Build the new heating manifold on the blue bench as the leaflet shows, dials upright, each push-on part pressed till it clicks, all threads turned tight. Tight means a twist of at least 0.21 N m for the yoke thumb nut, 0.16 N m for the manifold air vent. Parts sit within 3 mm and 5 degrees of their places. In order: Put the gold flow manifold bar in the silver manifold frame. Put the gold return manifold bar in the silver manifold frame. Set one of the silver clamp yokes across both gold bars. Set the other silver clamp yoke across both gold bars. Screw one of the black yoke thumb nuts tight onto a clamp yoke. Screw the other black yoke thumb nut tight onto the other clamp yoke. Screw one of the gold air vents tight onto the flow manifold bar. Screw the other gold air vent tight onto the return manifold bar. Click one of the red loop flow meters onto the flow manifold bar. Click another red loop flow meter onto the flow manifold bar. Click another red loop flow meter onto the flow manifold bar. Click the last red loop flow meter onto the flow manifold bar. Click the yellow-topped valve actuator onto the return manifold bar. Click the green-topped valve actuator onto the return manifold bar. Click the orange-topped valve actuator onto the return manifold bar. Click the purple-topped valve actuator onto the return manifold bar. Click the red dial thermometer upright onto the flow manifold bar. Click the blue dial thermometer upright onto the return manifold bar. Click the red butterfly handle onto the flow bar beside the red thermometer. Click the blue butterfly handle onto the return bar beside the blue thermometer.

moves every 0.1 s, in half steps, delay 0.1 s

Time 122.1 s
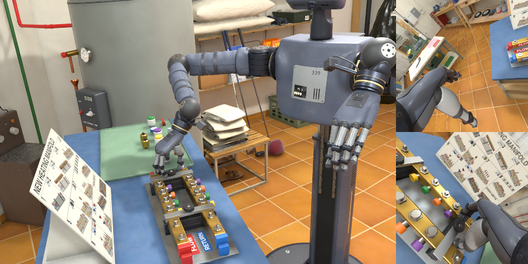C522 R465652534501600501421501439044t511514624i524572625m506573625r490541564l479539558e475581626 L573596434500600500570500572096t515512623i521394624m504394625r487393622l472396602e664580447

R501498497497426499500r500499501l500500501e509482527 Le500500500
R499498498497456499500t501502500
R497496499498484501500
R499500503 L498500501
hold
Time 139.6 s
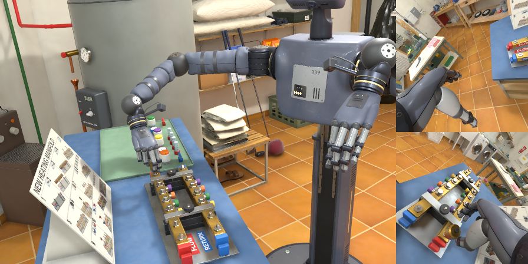C522 R451647535500600500545500411043t507517624i523575625m506574625r490540566l479539560e474579622 L573596434500600500569500572096t515512623i521394624m504394625r487393622l472396602e664580447

R533498504t507499501
R530500492t508503501
R522500478t506507500
R511500468t503509500
R497498464t500510499
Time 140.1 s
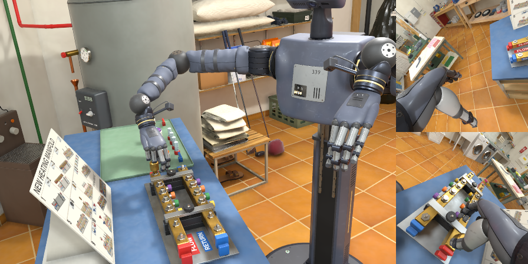C522 R458647535500600500545500411050t519509625i523575625m506574625r490540566l479539560e474578625 L573596434500600500570500572096t515512623i521394624m504394625r487393622l472396602e664580447

R482498466t496511499
R468498477t492510499
R458500492t489504499
R460504512t488497500
R470506527t491493501
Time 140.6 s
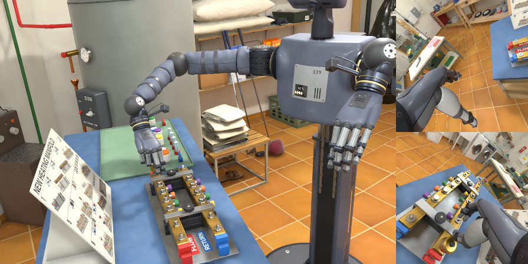C522 R453646529500600500545500411032t518528623i523575625m506574625r490540566l479539560e473579618 L574596433500600500569500572096t515512623i521394624m504394625r487393622l472396602e665580447

R483504538t494489501
R497502541t499487502
R506500538t502491501e506494529
R506500529t504496501
R502498515t504502500
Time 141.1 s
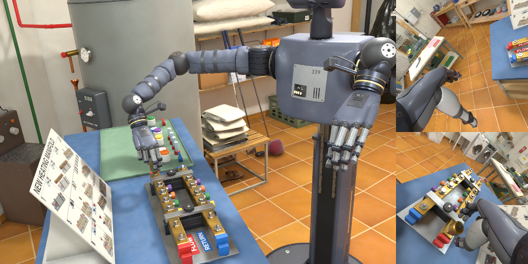C522 R450647539500600500545500411044t510516624i523575625m506574625r490540566l479539560e474579624 L573596434500600500570500572096t515512623i521394624m504394625r487393622l472396602e664580447

Rt504504500
hold
hold
R514500492
R528500484
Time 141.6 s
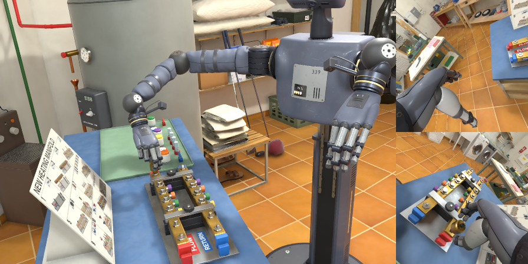C522 R451647540500600500545500411041t515519624i523575625m506574625r490540566l479539560e475579626 L573596434500600500569500572096t515512623i521394624m504394625r487393622l472396602e664580447

R532500483
R529498483
R522498475t501508500
R515498466t500510499
R498498462t498511499
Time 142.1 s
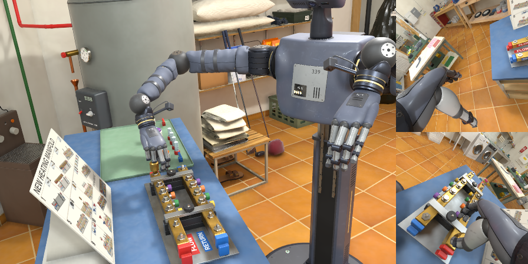C522 R458647535500600500545500411047t518513625i523575625m506574625r490540566l479539560e475579625 L573595434500600500570500572096t515512623i521394624m504394625r487393622l472396602e664580447

R481500465t495510499
R466500478t492506499
R460502496t492501500e494498478
R464502514t494497500
R473500525t497494501
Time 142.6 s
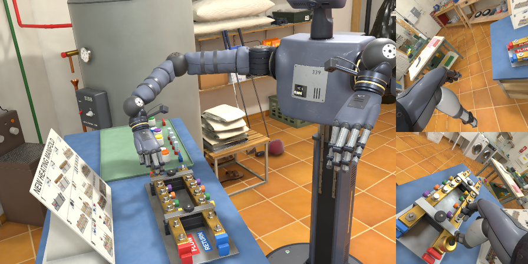C522 R452646529500600500545500411032t513527623i523575625m506574625r490540566l479539560e473579618 L573596433500600500569500572096t515512623i521394624m504394625r487393622l472396602e665580447

R491500531t499493501
R507502531t501493501
R520502525t504494501
R532500518t507495501
R537500508t510499501
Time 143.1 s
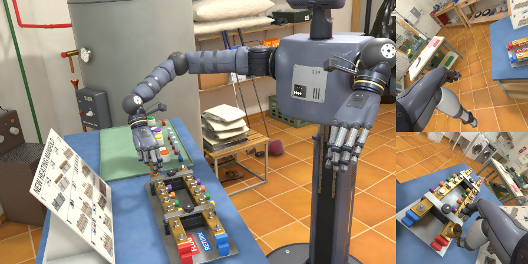C522 R451647536500600500545500411044t507516624i523575625m506574625r490540566l479539560e474579623 L573596434500600500569500572096t515512623i521394624m504394625r487393622l472396602e664580447

R535500493t511504501
R528498476t509508500
R515498466t504509499
R496500463t500508499
R483500468t497506499e489496462
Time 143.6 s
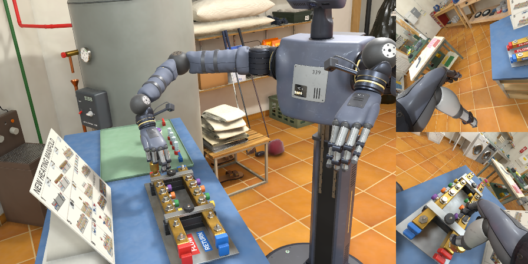C522 R458647533500600500545500411042t522518624i523575625m506574625r490540566l479539560e474579624 L574596434500600500569500572096t515512623i521394624m504394625r487393622l472396602e664580447

R470500481t493504500
R460502496t491500500
R463502512t490496501
R471504526t492492501
R486504536t495490501
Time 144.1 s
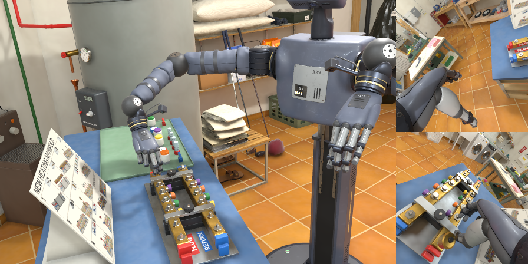C522 R451646530500600500545500411031t514528623i523575625m506574625r490540566l479539560e473579618 L574596433500600500569500572096t515512623i521394624m504394625r487393622l472396602e664580447

R504504537t499489501
R520500530t502491501
R530498519t505495501
R534498506t506499501
R532500491t507504500
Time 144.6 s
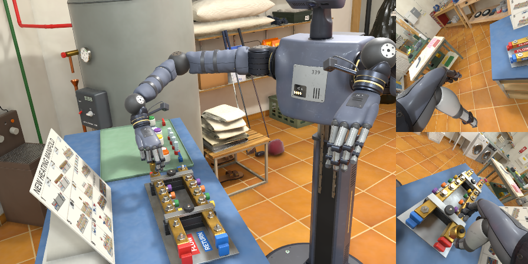C522 R454647538500600500545500411048t510512625i523575625m506574625r490540566l479539560e474579625 L573596434500600500570500572096t515512623i521394624m504394625r487393622l472396602e664580447

R523500477t505507500
R515500466t503510499e492494475
R498498462t500511499
R483498464t496512499 L501502497
R468498477t492509499
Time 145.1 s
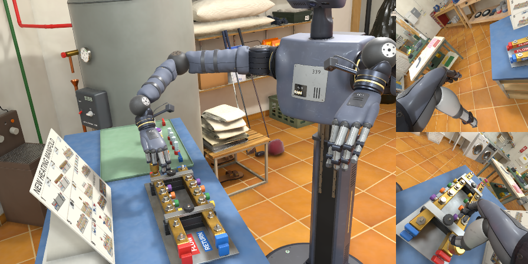C522 R458647531500600500545500411041t524518624i523575625m506574625r490540566l479539560e474579622 L574595434500600500570500572096t515512623i521394624m504394625r487393622l472396602e664580447

R460502496t490503500
R462504514t491498500
R471504526t494495501
R485502537t497492501 L499498503
R498500540t500492501
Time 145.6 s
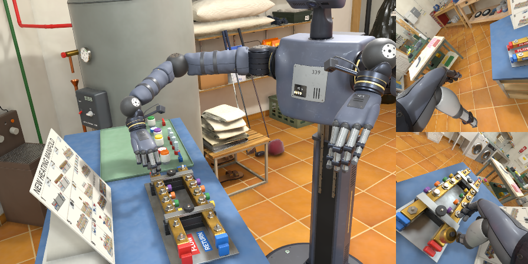C522 R450647532500600500545500411034t511526623i523575625m506574625r490540566l479539560e473580618 L573596433500600500569500572096t515512623i521394624m504394625r487393622l472396602e665580447

R506498538t503493501
R508498530t504495501
R503500517t504498500
Rt503501500
hold
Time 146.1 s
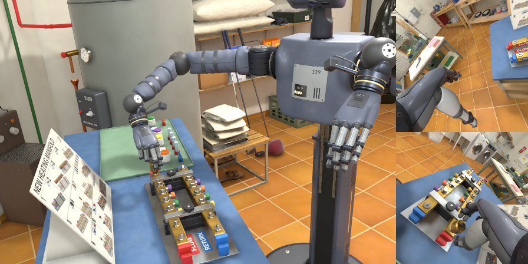C522 R450647540500600500545500411042t514517624i523575625m506574625r490540566l479539560e475580626 L573596434500600500569500572096t515512623i521394624m504394625r487393622l472396602e664580447

hold
R502502499500484500500t500504500i500496500m500496500
R502504499500466500500t500505500i500495500m500495500e491498468
R502504499500450500500t500505500m500495500
R499500498500446500500t500504500i500495500m500495500
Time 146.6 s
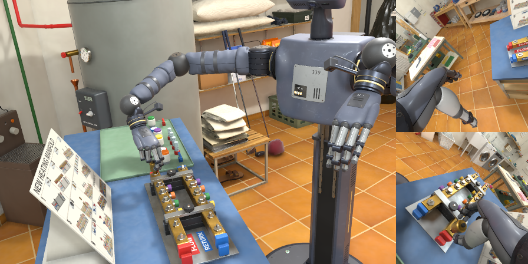C522 R451648540500600500559500420033t515522624i523571625m506570625r490540566l479539560e474580623 L573596434500600500569500572096t515512623i521394624m504394625r487393622l472396602e664580447

R501500497502464499500t500504500i500495500m500495500
R500500500t500504500i500495500m500495500
Rt500499500i500495500m500495500
R501500502i501500500m500498500
Rt501512497i499495498m500496498r500501499l500500499
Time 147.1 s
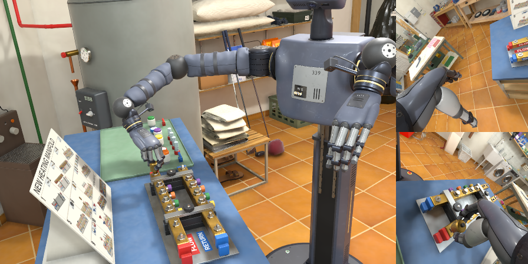C522 R451648540500600500575500434027t515524625i524565626m506564626r490540566l479539560e472581615 L573596434500600500569500572096t515512623i521394624m504394625r487393622l472396602e664581447

R498502501500506500500t502524493i499491497m500492496r500500497l500500497
R499502503500540500500t503531489i498487495m499488494l501500497
R501500502500576500500t503529490i498487496r500500497l501501497
R501500502500592500500m499487495r500500497l501501497e519484575
R500500500498592501500i498487496
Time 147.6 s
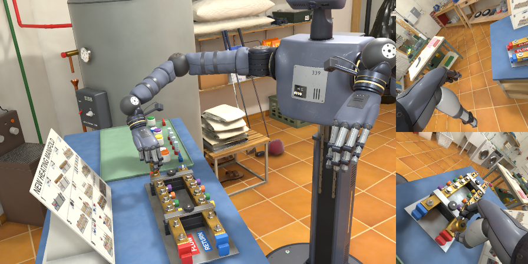C522 R450648540500600501546501411023t514527624i524565625m505564625r490540563l479540556e474580623 L573596434500600500570500572096t515512623i521394624m504394625r487393622l472396602e664581447

R502500499498582501500r500500497l500500498e518474550 Le500498500
R502500499500572500500
R502500499500564500500m500487494r500501497l500500498
R502500499500562500500
R502500499500560500500e503506510
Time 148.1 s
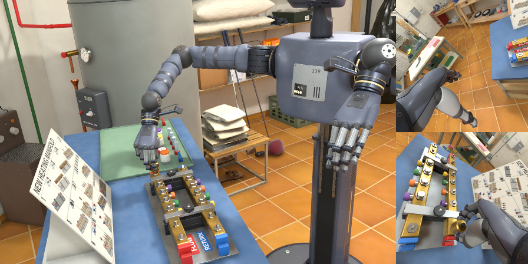C522 R450648540500600500478500402023t514527624i524565625m505564625r490540558l479540553e478575635 L573596434500600500569500572096t515512623i521394624m504394625r487393622l472396602e664580447

R502500499500560500500t506528491r500501498l500501499e501520506
R503500498500568500500
R502500499501578502500
R501498497501570502500r500502499l500501499
R501498497500540500500
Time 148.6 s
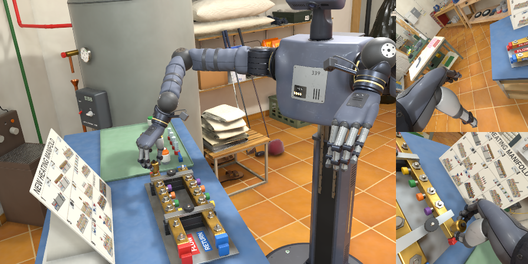C522 R450648540500600500421500438023t514527624i524565625m505564625r490542556l478541551e477578633 L573595434500600500570500572096t515512623i521394624m504394625r487393622l472396602e664581447

hold
hold
R502500496503544501500
R502500496502590499500
R502500496500608500500e474504409
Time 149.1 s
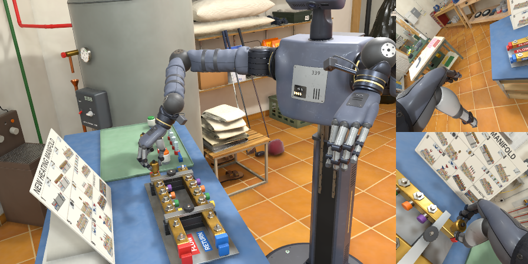C522 R450648540500600500407500462023t514527624i524565625m505564625r490543556l478542551e476578630 L573595434500600500569500572096t515512623i521394624m504394625r487393622l472396602e664581447

R502500496501604502500
R502498496503566501500
Rt509527490i497486495m500486494
R502498499500504500500
R502498499500502500500t512527491
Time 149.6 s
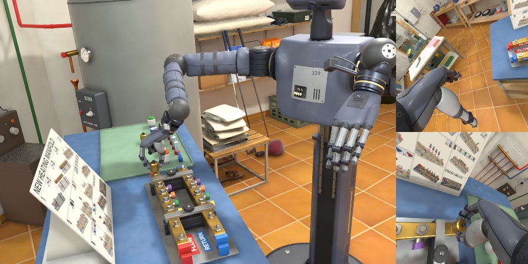C522 R451648540500600499402500520022t510528624i524564625m506565625r490543556l478542551e472580613 L573596434500600500569500572096t515512623i521394624m504394625r487393622l472396602e664581447

hold
Rt510521494i498489497m500489496
Rt503507499i499496499m500496499
Rt500499500i500501500m500501500
Rt500498500i500502500m500502500
Rt500497500i500503500m500503500
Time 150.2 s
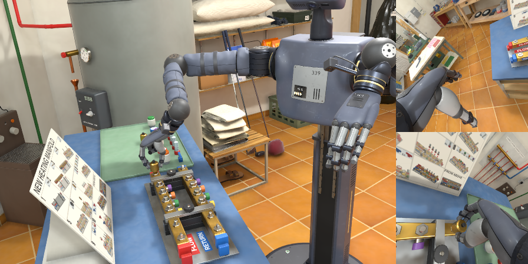C522 R451648540500600500402500521024t510526624i524565625m506566626r490543556l478542551e472580613 L573596434500600500569500572096t515512623i521394624m504394625r487393622l472396602e664581447

R500500500t500496500i500504500m500503500
Rt502496500i499505500m500504499r500498504l501498504
Rt504498500i499503500r500499504l500499503
Rm500501500r500498507l501498506
Rt503500500l500499503
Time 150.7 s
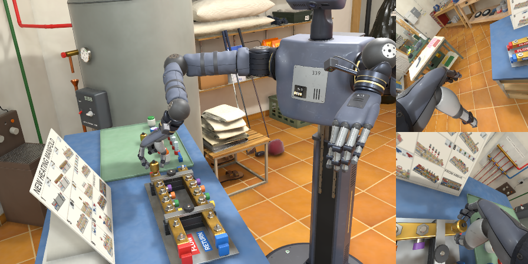C522 R451648540500600500402500521035t512522624i524571625m506572625r490542559l478540554e472580613 L573596434500600500569500572096t515512623i521394624m504394625r487393622l472396602e664581447

Rr499500503l500500503
Rr500500502l500500502
Rr500500502
hold
Rr500500502l501500501
R500496500t500496500i500504500m500504500
R499478503500498500500
